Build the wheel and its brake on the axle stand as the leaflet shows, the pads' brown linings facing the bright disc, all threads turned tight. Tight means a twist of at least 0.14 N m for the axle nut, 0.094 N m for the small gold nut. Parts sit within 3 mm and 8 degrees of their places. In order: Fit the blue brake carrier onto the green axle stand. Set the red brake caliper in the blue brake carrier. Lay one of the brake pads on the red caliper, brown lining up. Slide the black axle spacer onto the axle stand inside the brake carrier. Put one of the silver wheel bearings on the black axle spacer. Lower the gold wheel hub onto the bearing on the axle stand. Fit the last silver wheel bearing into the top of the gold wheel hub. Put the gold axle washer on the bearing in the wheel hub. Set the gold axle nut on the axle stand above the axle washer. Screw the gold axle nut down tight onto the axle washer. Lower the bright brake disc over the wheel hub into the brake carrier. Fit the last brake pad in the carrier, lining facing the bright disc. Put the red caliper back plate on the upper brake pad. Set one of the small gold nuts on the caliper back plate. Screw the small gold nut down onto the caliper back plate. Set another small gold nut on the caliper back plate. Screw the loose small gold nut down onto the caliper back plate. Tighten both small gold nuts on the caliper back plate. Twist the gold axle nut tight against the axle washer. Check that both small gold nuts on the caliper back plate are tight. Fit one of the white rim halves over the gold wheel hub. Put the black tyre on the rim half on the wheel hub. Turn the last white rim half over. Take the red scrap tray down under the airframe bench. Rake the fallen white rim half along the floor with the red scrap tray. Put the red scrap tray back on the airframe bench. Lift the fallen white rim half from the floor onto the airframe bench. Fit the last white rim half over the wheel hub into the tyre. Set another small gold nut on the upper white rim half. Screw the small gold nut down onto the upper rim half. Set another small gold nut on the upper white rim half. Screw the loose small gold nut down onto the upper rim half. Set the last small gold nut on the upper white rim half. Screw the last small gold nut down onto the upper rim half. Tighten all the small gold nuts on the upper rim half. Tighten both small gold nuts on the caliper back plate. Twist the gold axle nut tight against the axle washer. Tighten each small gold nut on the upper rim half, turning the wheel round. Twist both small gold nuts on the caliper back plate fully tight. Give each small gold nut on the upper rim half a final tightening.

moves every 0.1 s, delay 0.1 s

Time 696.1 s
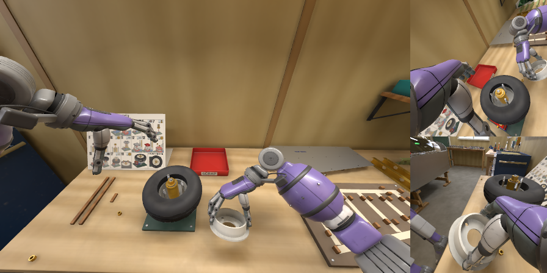C533 R520605305489584447401496514096t514490624i521602625m504601625r488597622e590580268 L456551319510599499435506424096t515526615i521380614m504380616r487378612e385547261 E501533

R499485509481503503500 L549480509500503496500t500502499i500499500m500498500
R499485509481502503500t500534503 L547480510500502497500
R498485509481502503500 L548480510500502497500m500498499
R498485509481502503500 L548480509500502497500t500502498
R499486509481503503500 L549480509501503496500
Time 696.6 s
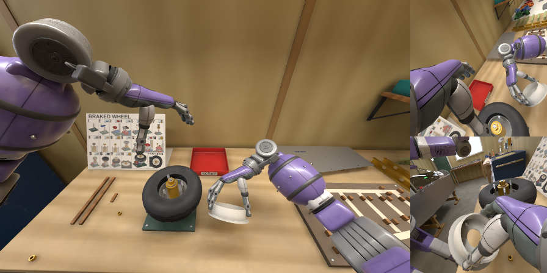C533 R519596309482560422402496520096t514490624i521602625m504601625r488597622e582578276 L482540324516599498433509427096t515528614i521379614m504378616r487378612e403545285 E501533

R499486508481503503500 L548480509501503496500
R499486508481502503500e492493511 L548480509500502496500
R498485508481502503500e494491511 L544481509500502497500
R499486508481503503500t501533503i499484503e492494509 L537485508
R498486508481503504500e489498506 L526489505501501498500
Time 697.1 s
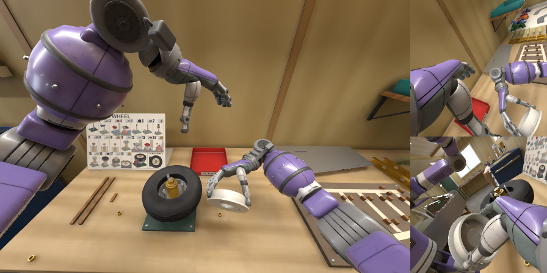C533 R518587312475529408403498525096t514490624i521602625m504601625r488597622e576575282 L506530328521598497430513430096t514526614i521379614m504378616r487378612e424538298 E501533

R498486507481502503500 L512495502
R498486507481502503500
R498486507480503503500
R498487507480503503500
R499486506481502503500
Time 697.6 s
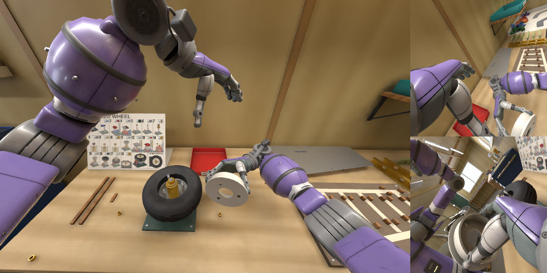C533 R517578316470494405405502530096t514491624i521602625m504601625r488597622e571575284 L511528329522597498430514430096t514526614i521379614m504378616r487378612e429535301 E501533

R499485506481502504500
R498486506480503504500
R498486506480503503500
R498486506481502503500
R499486505481502503500
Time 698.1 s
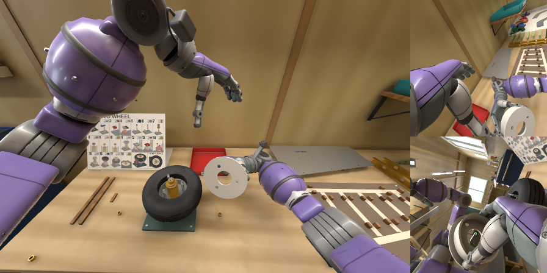C533 R517570320467460414406507533096t514491624i521602625m504601625r488597622e570579282 L511528329522597498430514430096t514526614i521379614m504378616r487378612e429535300 E501533

R498485505480502503500
R498485505481503503500
R498485505481503504500e498518482
R498486505480503504500e493522479
R498485505480502503500e490523477
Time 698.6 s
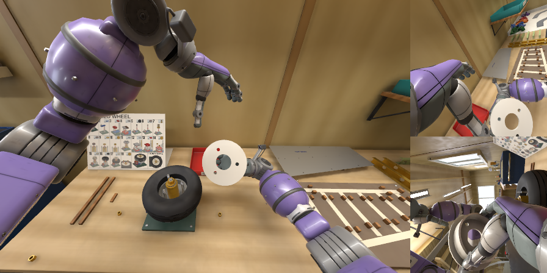C533 R516561324468432435407512533096t515491624i521602625m504601625r488597622e571585275 L511528329522597498430514430096t514526614i521379614m504378616r487378612e429535301 E501533

R498485504481502503500e490521478
R498484504480503503500t500532504i498486503m501484501e488520476
R498485504480503503500e491518477
R498484504481502504500
R498485504481502504500
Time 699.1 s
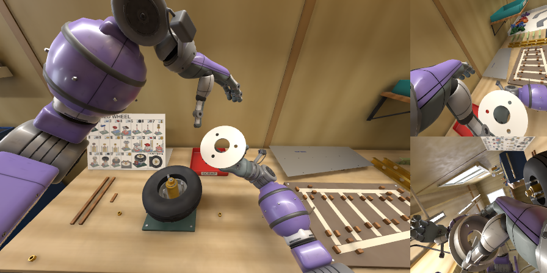C533 R515552327470412464407519532096t515490624i521601626m504600626r487597622e566596263 L511528329522597498430514430096t514526614i521379614m504378616r487378612e429535300 E501533

R497483504481502504500e499510480
R497484504481503503500e497510480
R497484504481503503500e497509482
R498488503485502502500e500506487
R499494501e501502494
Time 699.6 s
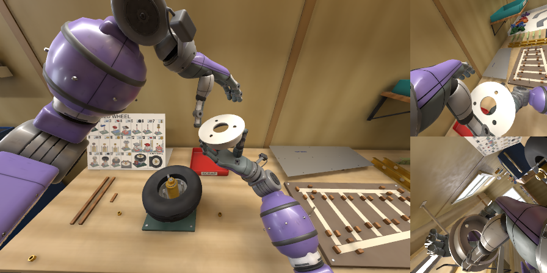C533 R514544331475403497407523529096t515490624i521601626m504600626r487597622e565601253 L511528329522597498430514430096t514526614i521379614m504378616r487378612e429535300 E501533

hold
R500499500
hold
Rt498533504i499487503m501485500 L500504498501501499500
L500512496504502497500
R500500500 L501517495505502497500
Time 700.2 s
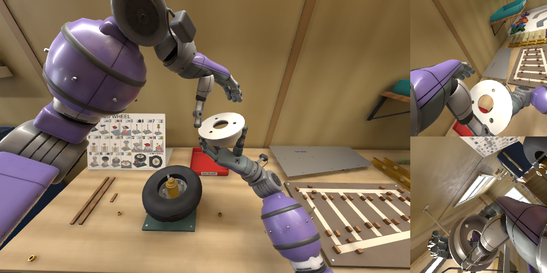C533 R514543331475403500407524529096t515490624i521602626m504601626r487597622e565602252 L511528329523597498430515431096t514526614i521379614m504378616r487378612e429536300 E501533

L502517497504502498500
L503515499502501499500
L504514500
L503510500
hold
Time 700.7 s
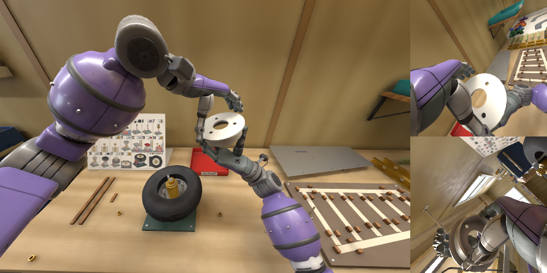C533 R514543331475403500407524529096t515490624i521602626m504600626r487597622e565602252 L512536328526597503429521433096t514526614i521379614m504378616r487378612e426544298 E501533

hold
hold
L500500500t501496503i500504503m500505504r500505504
Lt501495503
Li500505504m500505504r500505504
Li500505503m500506503r500506504
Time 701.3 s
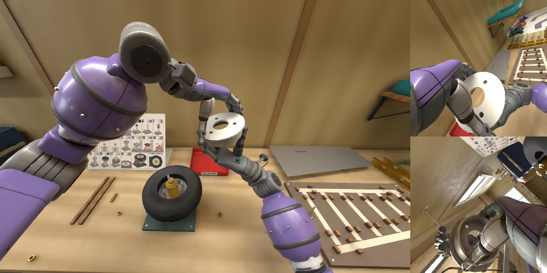C533 R514543331475403500407524529096t515490624i521602626m504600626r487597622e565602252 L513538328526597503429521433096t515524616i521382617m504382619r487381615e426544298 E501533

Li500506503m500506503r500506503
Lt500499501i500506503m500506503r500506503
Lt500498502i500499500m500505503r500506503
Lt500497502i500499499m500505502
Lt500501499m500505501r500505502
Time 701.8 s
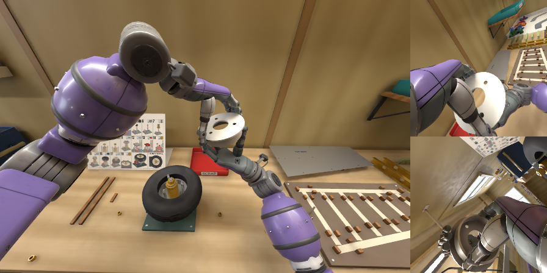C533 R514543331475403500407524529096t514490624i521602626m504601626r487597622e565602252 L513538328526597503429521433096t515521618i521387620m504391624r487390620e426544298 E501533

Lt500495502i500504502m500501500r500502501
Lt500485505i500509504m500503501
Rt500532504i498487503 Lt500475506i499513505m500506501r500503501
Lt500474505i499515504m500508501r500504501
Lt499475505r501505501
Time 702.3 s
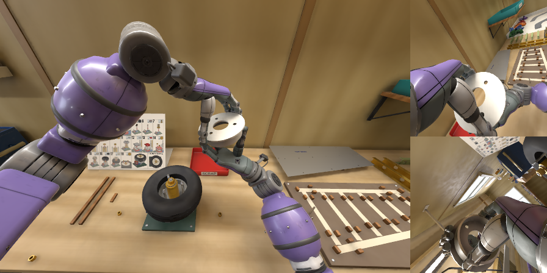C533 R514543331475403500407524529096t514490624i521602626m504600626r487597622e565602252 L513538328526597503429521433096t516518620i521387620m504392624r487393621e426544298 E501533

Lt498476504m500508501
Li499514505r501505501
R500499500499500501500 Lt497476504r501505501
Rt499516504i499494502m501493501r501497500
R499500499t499500500i500501500m500500501r500500501
R499500499500500500500t500499500m500501500r500501500
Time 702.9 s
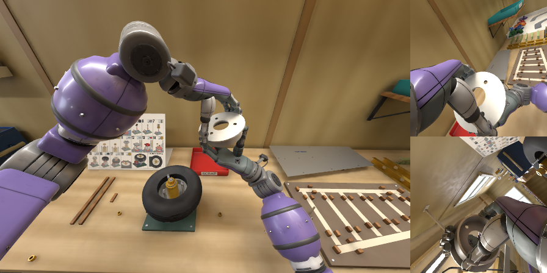C533 R514543331476403500407524529096t515489623i521602625m504600626r487597622e565602252 L513538328526597503429521433096t517516621i521387620m503393624r487393621e426544298 E501533

Ri500502500m500502500r500502500 Lt496477504i499516505m501508502r501506502
R500499500t499500500i500502499m500502500r500503500
Rt499499500i499502499m500503500r500503500 Lt499476504i499516505m500508502r500505501
Rt499494497i500507497m500508497r500511497 Lt503476501i500519503m500516500
Rt500495497i500506497r500511497 Lt502479500m500516499
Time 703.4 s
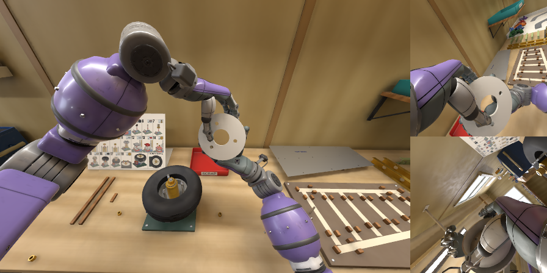C533 R514543331476403500407524528096t515486622i521605624m504604626r487601622e565602252 L513538328526597503429521433078t514495625i520403625m504400626r488399623e426544298 E501533

Rt500498498r500509497 Lt501484498i500513500m500513498r500501500
Rr500502499 Lt501482494i500517497m500517498r500502500
R500500500500500500500 Lt499499499i500491498m500502500r500501499
Lt499503501i500492499m500503501r500503499
Lt499506502i500497500m500503501r500503499
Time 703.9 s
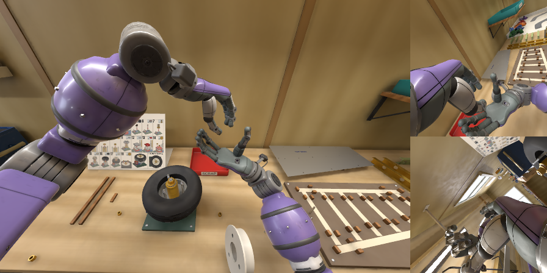C533 R514543331476403500407523529096t515483620i521611621m503611623r487612619e565602252 L513538328526597503429521433028t516467622i521424625m504424624r488401622e426544298 E501533

Lt500501501m500504500r500505500
Lt500499500i500505500m500505500r500505500
Lt500498500i500505500m500505500r500506500
Li500505500r500505500
Li500505500m500505500r500505500
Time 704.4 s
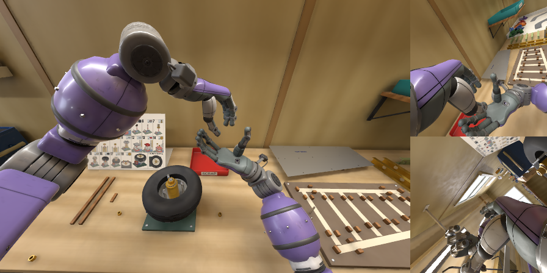C533 R514543331476403500407523529096t515483620i521611621m503611623r487612619e565602252 L513538328526597503429521433032t515472624i521422625m504428625r488408621e426544298 E501533

Lt500498500i500505500m500505500r500505500
Li500505500m500505500r500505500
Lt500498500i500505500m500505500r500505500
Lt500498500i501505500m500505500r500505500
Lt500498500i501505500m500505500r500505500
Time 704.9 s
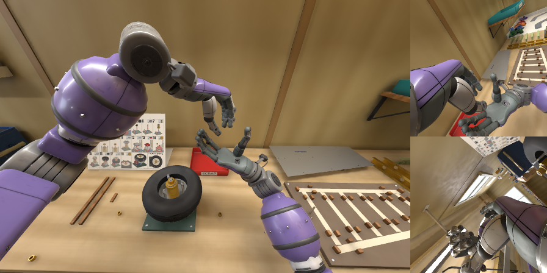C533 R514543331476403500407523529096t515483620i521611621m503611623r487612619e565602252 L513538328526597503429521433022t515470624i520430625m504436625r488416621e426544298 E501533

Lt500498500i500505500m500505500r500505500
Lt500497500i500505500m500505500r500505500
Lt500497500i500505500m500505500r500505500
Lt500497500i500505500m500505500r500505500
Lt500497500i500505500m500505500r500505500
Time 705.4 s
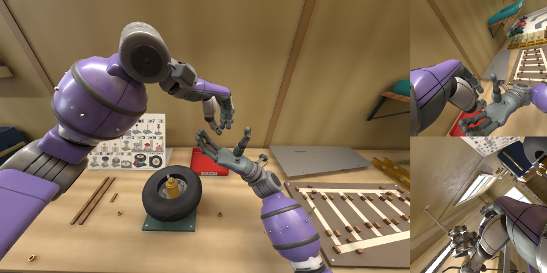C533 R514543331476403500407523529096t515483620i521611621m503611623r487612619e565602252 L513538328526597503429521433010t515466624i521438625m504444625r488424621e426544298 E501533

Lt500496500i500505500m500504500r500505500
Lt500496500i500505500r500505500
Lt500496500i500506500r500505500
Lt500496500i500505500r500505500
Li500502499m500501499r500505500
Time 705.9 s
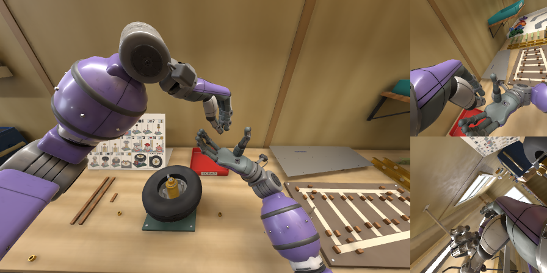C533 R514543331476403500407523529096t515483620i521611621m503611623r487612619e565602252 L513538328526597503429521433000t515461624i521446626m504449626r488432621e426544298 E501533

Lt501489496i499508497m500504498r500509500 E500501
Lt502479491i499513495m500506497r500513500 E492516
Lt503476488i498515493m500507496r500511500 E477545
Lt503478489i498515493m501506497r500507500 E460579
E446605
